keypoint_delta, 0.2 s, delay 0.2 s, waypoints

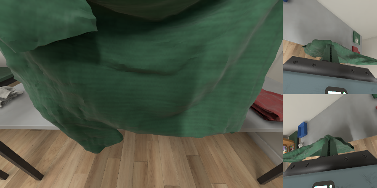R 278 -125 254, -29 66 69, 92 40 0, 4. L -276 -117 251, 28 66 69, 92 -40 0, 3. Base. Head 0 34. Camera 421, 0 56 83, 100 0 0

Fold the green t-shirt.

R501579503493515482502517482 L499582499498511490506507490 B500500500 E500499
